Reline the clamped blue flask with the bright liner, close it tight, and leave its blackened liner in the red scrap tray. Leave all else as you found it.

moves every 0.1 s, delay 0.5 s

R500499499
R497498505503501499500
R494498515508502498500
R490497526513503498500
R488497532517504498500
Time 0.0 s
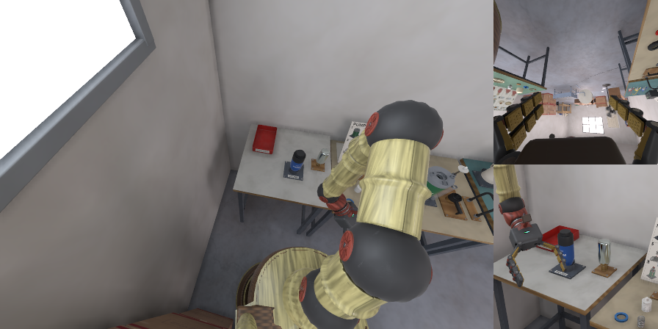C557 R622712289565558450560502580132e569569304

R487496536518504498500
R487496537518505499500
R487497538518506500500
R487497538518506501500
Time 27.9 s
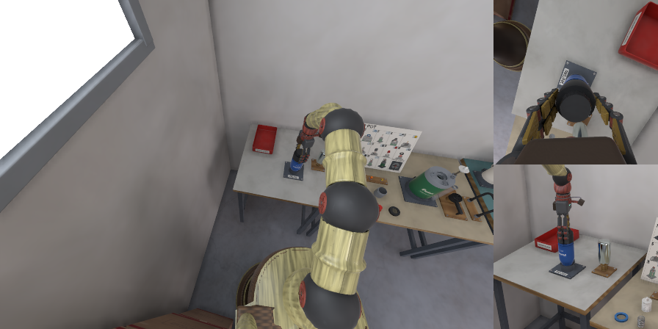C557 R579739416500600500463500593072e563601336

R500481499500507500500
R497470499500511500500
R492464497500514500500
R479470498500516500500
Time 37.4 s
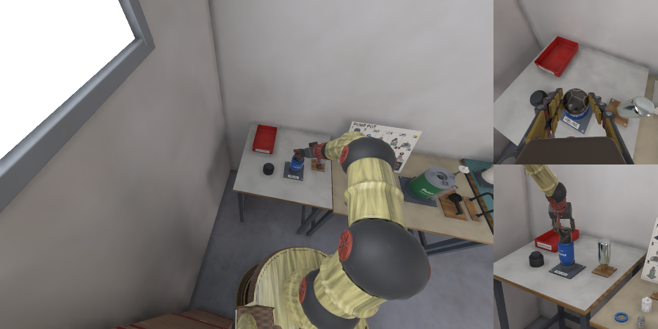C557 R580725415482579559596500529055e568593305

R477474526500497500500
R469488536500496500500
R467497541500496500500
R466502541501495500500
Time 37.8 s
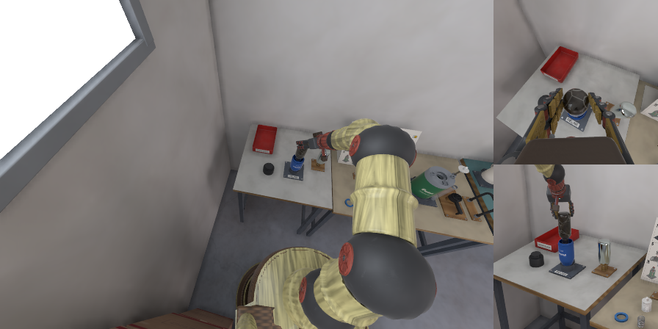C557 R579704417482579559596500529055e566580301

R466502540501495500500
R466505539501495500500
R467509539501496500500
R468515538502496501500
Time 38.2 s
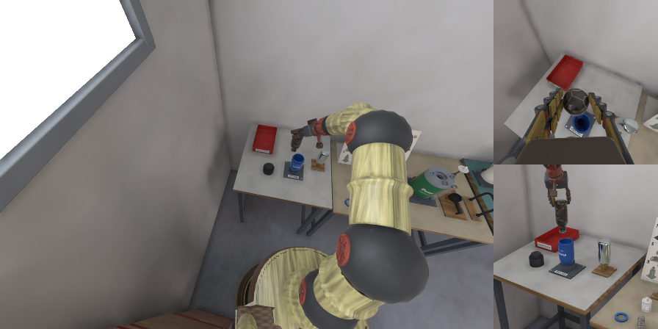C557 R567701432479579557594500535055e563579310

R469519537502495501500
R471524535501495500500
R473527534501495500500
R474530532501496500500
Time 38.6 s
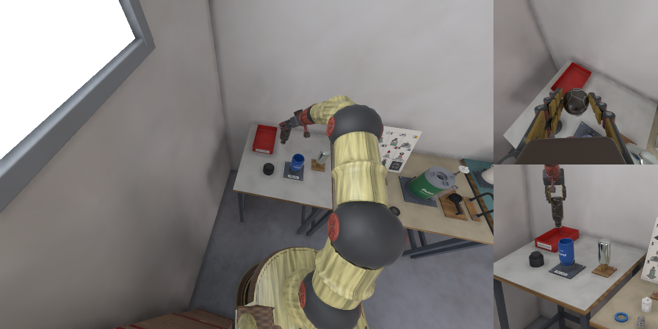C557 R555704447476579556592500540055e558587322

R476531529502496500500
R479527525502497501500
R484520518502497501500
R493508510
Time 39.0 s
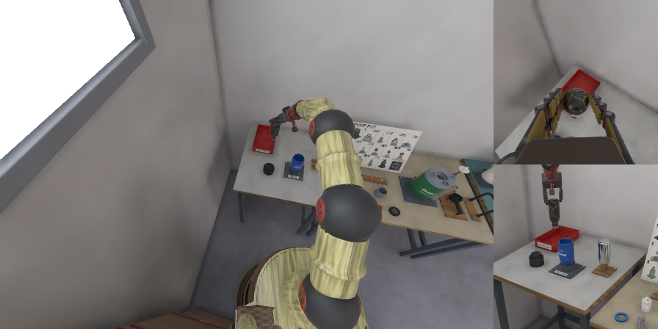C557 R541717464471579553588500548055e554603334

R499500501
hold
R501497497500500500500
hold
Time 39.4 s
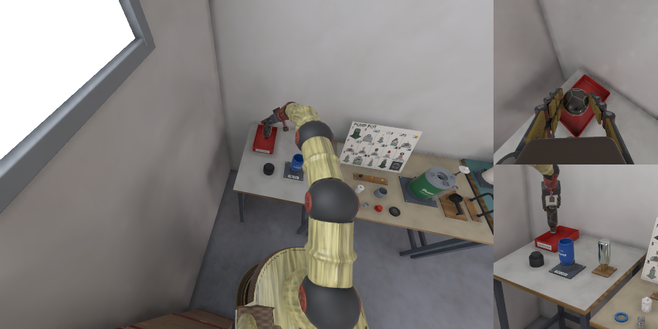C557 R533728473468579552586500551055e550621342

hold
hold
hold
R502496497
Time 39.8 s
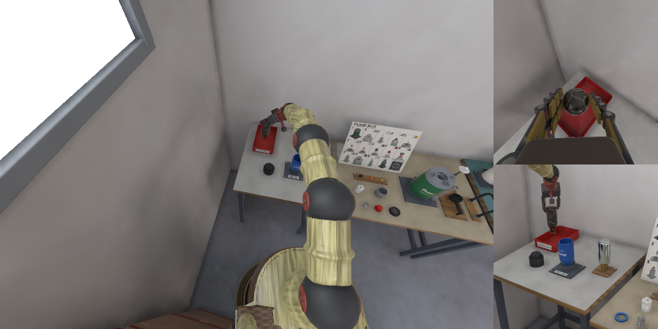C557 R533728474468579553586500552055e550623343

R503497497
R503497498
hold
hold
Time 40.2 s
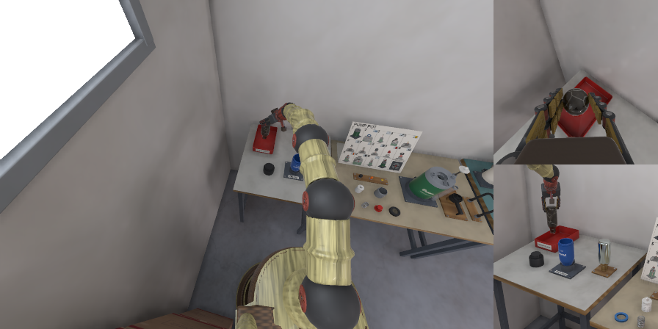C557 R533728474468579553586500552055e550623343

hold
R500507498
R500516498
R500525497
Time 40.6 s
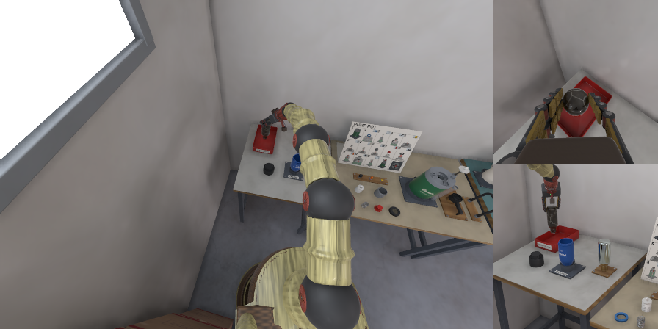C557 R533728474468579553586500552055e550623343

R501525498
R501522498
R501517498
R501512498
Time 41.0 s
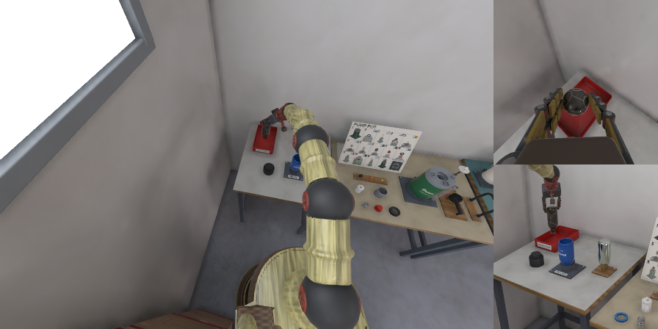C557 R533732474468579553586500552055e550626344

R501510497
R501506497
R501500498
hold
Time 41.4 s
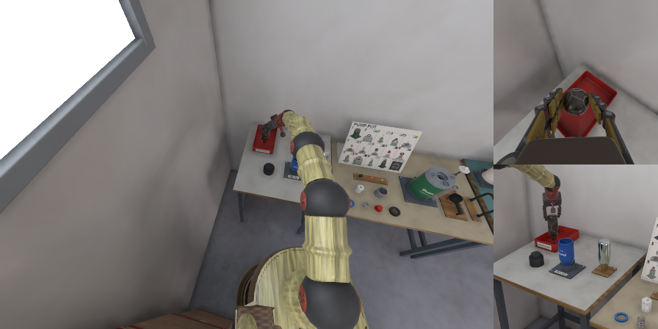C557 R533743474468579553586500552055e550635344

hold
R501500498500500500523
hold
hold
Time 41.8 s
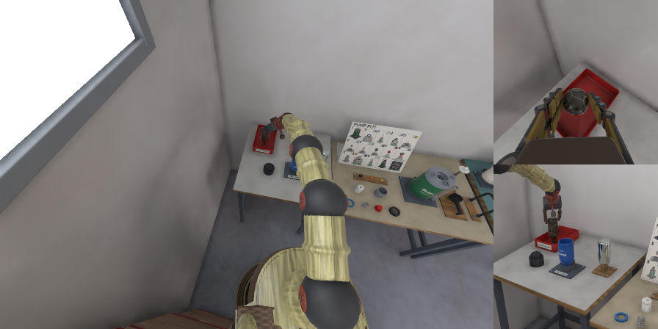C557 R533745474468579553586500552055e550638345

hold
hold
hold
hold
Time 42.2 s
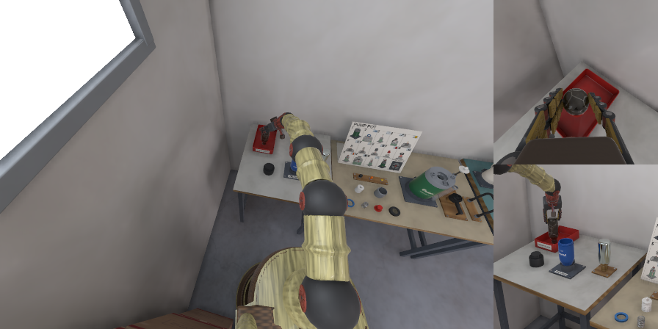C557 R533745474468579553586500552058e550638345

hold
hold
hold
R504488491
